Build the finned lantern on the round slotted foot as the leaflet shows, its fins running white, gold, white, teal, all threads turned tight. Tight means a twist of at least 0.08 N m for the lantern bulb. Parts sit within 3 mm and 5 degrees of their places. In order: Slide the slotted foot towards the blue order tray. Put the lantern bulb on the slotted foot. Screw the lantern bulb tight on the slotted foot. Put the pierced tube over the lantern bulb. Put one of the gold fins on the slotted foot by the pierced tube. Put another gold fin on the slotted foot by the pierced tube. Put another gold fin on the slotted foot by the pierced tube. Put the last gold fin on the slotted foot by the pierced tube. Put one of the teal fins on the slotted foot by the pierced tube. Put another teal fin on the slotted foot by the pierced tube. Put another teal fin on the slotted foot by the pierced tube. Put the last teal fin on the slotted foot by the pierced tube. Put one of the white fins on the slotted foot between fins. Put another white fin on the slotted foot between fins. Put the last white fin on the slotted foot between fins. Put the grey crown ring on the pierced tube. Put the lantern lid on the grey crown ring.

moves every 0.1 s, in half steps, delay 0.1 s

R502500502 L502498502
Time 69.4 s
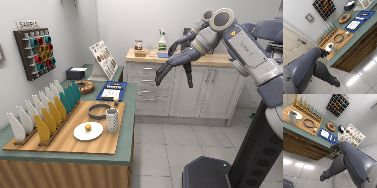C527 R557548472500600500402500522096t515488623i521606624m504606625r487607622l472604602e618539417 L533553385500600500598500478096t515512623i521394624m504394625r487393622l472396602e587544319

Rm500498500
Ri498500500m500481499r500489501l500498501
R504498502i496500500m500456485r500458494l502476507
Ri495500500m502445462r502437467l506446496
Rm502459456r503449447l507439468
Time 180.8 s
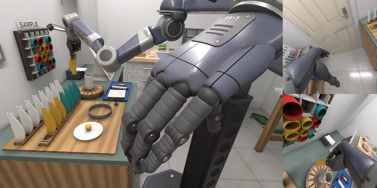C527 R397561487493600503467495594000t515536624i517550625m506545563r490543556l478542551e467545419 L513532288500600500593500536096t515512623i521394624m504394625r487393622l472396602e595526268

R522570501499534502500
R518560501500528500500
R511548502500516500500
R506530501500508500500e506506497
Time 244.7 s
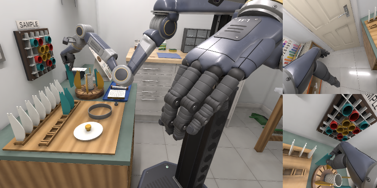C527 R398569464496600501404496528000t515540624i516554626m506545563r490542556l478542551e479562424 L523532302500600500589500546096t515512623i521394624m504394625r487393622l472396602e607526291

R466488539503464502500
R469492544502464501500
R474496548500462503500
R479498552502462504500
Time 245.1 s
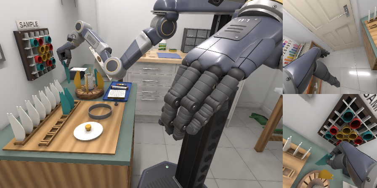C527 R391568474495600501400495499000t515540624i516554626m506545563r490542556l478542551e469556433 L523532302500600500589500546096t515512623i521394624m504394625r487393622l472396602e607526291

R481498553502464504500
R485498554500464503500
R494500555502462501500
R501500556502462504500
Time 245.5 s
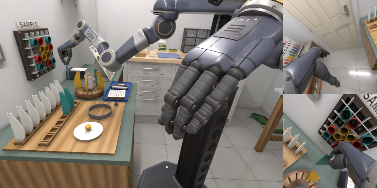C527 R388568484494600501404494474000t515540624i516554626m506545563r490542556l478542551e464551443 L523532302500600500589500546096t515512623i521394624m504394625r487393622l472396602e607526291

R507500555502464504500
R512502554500464503500
R520506550500464503500
R529512544500464503500
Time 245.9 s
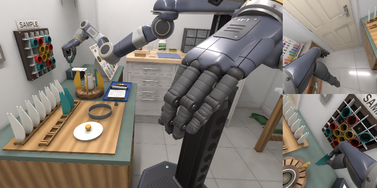C527 R390569497491600500417492445000t515540624i516554626m506545563r490542556l478542551e460544461 L523532302500600500589500546096t515512623i521394624m504394625r487393622l472396602e607526291

R537516540500462503500
R549522521500468503500
R562532491500482503500e516536482
R558538473502492501500
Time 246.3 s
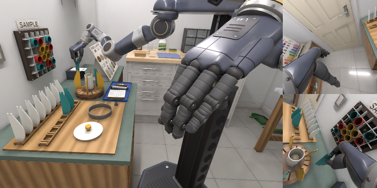C527 R400574501489599498431491428000t515540624i516554626m506545563r490542556l478542551e463547466 L523532302500600500589500546096t515512623i521394624m504394625r487393622l472396602e607526291

R538536476
R519526484
R509512494498500499500
hold
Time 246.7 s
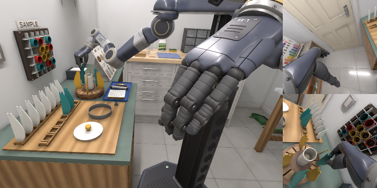C527 R405580497489599498432491427000t515540624i516554626m506545563r490542556l478542551e466553461 L523532302500600500589500546096t515512623i521394624m504394625r487393622l472396602e607526291

hold
hold
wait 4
R501498498
hold
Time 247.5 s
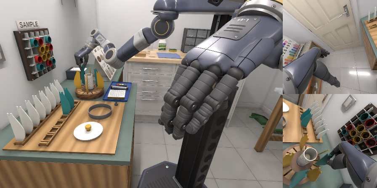C527 R405580498490599498432491427000t515540624i516554626m506545563r490542556l478542551e466553461 L523532302500600500589500546096t515512623i521394624m504394625r487393622l472396602e607526291

hold
hold
R503502502
R504506501503500500500
R504508501
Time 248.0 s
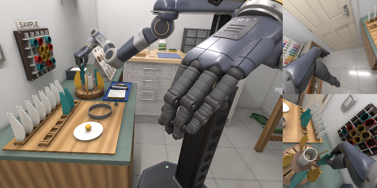C527 R405581498490599498432492427000t515540624i516554626m506545563r490542556l478542551e466553461 L523532302500600500589500546096t515512623i521394624m504394625r487393622l472396602e607526291

R504510501503500500500
R504510501
R503508500
R503506500
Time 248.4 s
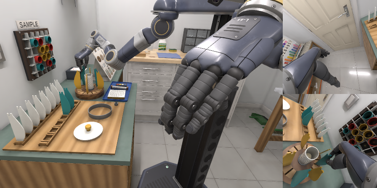C527 R406583498490600500432493427000t515540624i516554626m506545563r490542556l478542551e467554461 L523532302500600500589500546096t515512623i521394624m504394625r487393622l472396602e607526291

R503506500
R505504496
R505500496498500499500
R502500501496500495500
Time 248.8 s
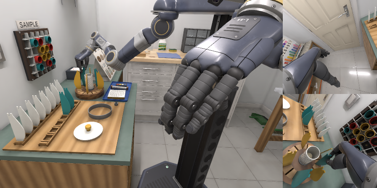C527 R406584497490600500432493427000t515540624i516554626m506545563r490542556l478542551e468555460 L523532302500600500589500546096t515512623i521394624m504394625r487393622l472396602e607526291

R495502506495500494500
R493502510493500492500
R493504510493500492500
R492504507495500494500
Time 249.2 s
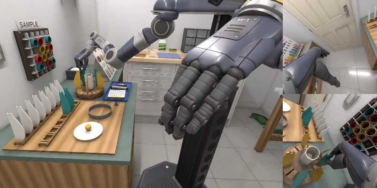C527 R405585498495600496432494427000t515540624i516554626m506545563r490542556l478542551e466553463 L523532302500600500589500546096t515512623i521394624m504394625r487393622l472396602e607526291

R492504507495500494500
R494504508495500494500
R495504506496500495500
R498506503
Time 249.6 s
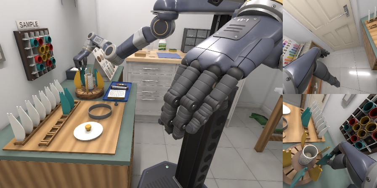C527 R403586499501600491432494427000t515540624i516554626m506545563r490542556l478542551e464548469 L523532302500600500589500546096t515512623i521394624m504394625r487393622l472396602e607526291

R500508503498500499500
R500510503
hold
R503502500500500500500
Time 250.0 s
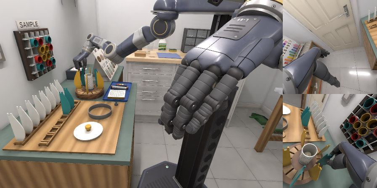C527 R402588500502599490432494427000t515540624i516554626m506545563r490542556l478542551e465548470 L523532302500600500589500546096t515512623i521394624m504394625r487393622l472396602e607526291

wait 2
Rt502507498i501493498r500501500
Rt501503499i501497499
R500500500t500499500i500501500r500499500
Rt500498500i500502500r500499500
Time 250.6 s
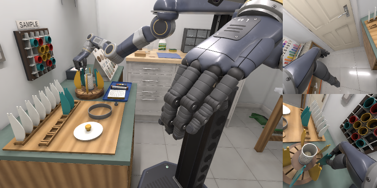C527 R402588500502599490432494427000t515540624i516555626m506545563r490543556l478542551e465548470 L523532302500600500589500546096t515512623i521394624m504394625r487393622l472396602e607526291

Rt500497500i499503500
Rt500496500i499504500
Rt500493500i499506500m500499504r500500503l500498503
Rt500495500r500499504
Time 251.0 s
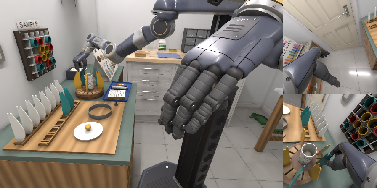C527 R402589500502599490432494427000t515536624i516558626m506545563r490542556l478542551e465548470 L523532302500600500589500546096t515512623i521394624m504394625r487393622l472396602e607526291

Rm500499508r500497505l501498506
Rt500499500m500500505r500499506l501500504
Rt500499500m500501504l501500502
Rm500500502r500501503l500500502
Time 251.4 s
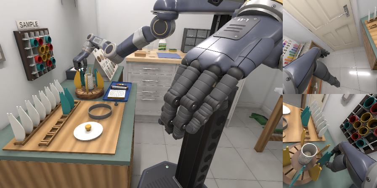C527 R402588500502599490432494427005t515532624i515562626m506544570r490540563l479540557e465548470 L523532302500600500589500546096t515512623i521394624m504394625r487393622l472396602e607526291

Rm500500502r500500502
Rm500500502l500500502
R502496501m500500502r500500501
R489478512
R473456522l501499501
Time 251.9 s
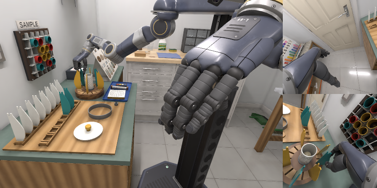C527 R401587501502599490432494427006t515532624i515562626m506544573r490540566l478540559e464546471 L523532302500600500589500546096t515512623i521394624m504394625r487393622l472396602e607526291

R476434515502492501500m500500501
R490420493503482502500
R509436452505476504500
R523466415505474504500
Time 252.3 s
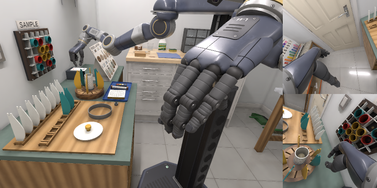C527 R398572499502600493441495420006t515532624i515562626m506544574r490540566l479539560e460538472 L523532302500600500589500546096t515512623i521394624m504394625r487393622l472396602e607526291

R525488419503478502500
R518496446502486501500e499518454
R513500462500490500500
R512502467500492500500
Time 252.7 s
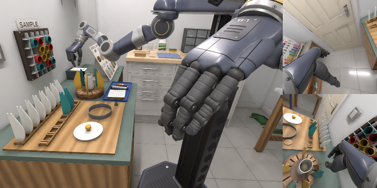C527 R402571485501600495451496413006t515532624i515562626m506544574r490540566l479539560e460543461 L523532302500600500589500546096t515512623i521394624m504394625r487393622l472396602e607526291

R512498471502494501500e515528494
R513498462502492501500e535550526
R522502434502484501500e551566535
R529506407500476503500e550562517
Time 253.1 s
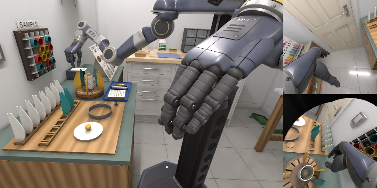C527 R405571475500600497458498409006t515532624i515562626m506544574r490540566l479539560e467554464 L523532302500600500589500546096t515512623i521394624m504394625r487393622l472396602e607526291

R532512394502474504500e540550493
R532516394502474504500e534540475
R531524398499476504500
R529530402501476506500
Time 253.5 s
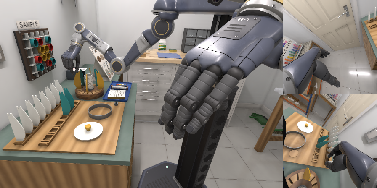C527 R411574452497600499477498403006t515532624i515562626m506544574r490540566l479539560e475564459 L523532302500600500589500546096t515512623i521394624m504394625r487393622l472396602e607526291

R529536404502474504500
R525542409502476504500
R513548420499480504500
R499550434499482504500
